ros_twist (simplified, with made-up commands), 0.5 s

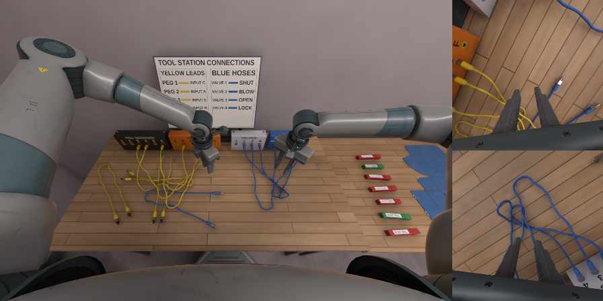R 489 -242 111, 0 0 -100, 66 75 0, 30. L 500 79 100, 0 0 -100, -80 -60 0, 30. Base. Head 0 52. Camera 132 -1 700, 61 0 -79, 0 -100 0

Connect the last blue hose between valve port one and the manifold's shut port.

right_twist: {linear: {x: -0.087, y: 0.009, z: 0.007}, angular: {x: 0.00, y: -0.01, z: 1.82}}
right_gripper: {position: 0.030}
left_twist: {linear: {x: -0.065, y: -0.044, z: -0.013}, angular: {x: 0.01, y: 0.00, z: -0.69}}
left_gripper: {position: 0.030}
cmd_vel: {linear: {x: 0.000, y: 0.000}, angular: {z: 0.000}}
head: {pan: 0.00, tilt: 0.00}
